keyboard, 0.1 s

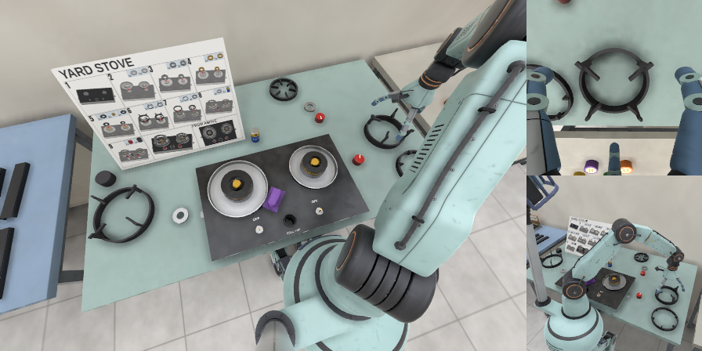R 493 567 490, 0 100 0, 22 0 97, 142, tips 0 -94 139, 82 47 140, -81 47 139. Base. Head -17 66. Camera 664, 0 91 41, 100 0 0

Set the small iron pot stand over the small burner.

> d1 f3 w1
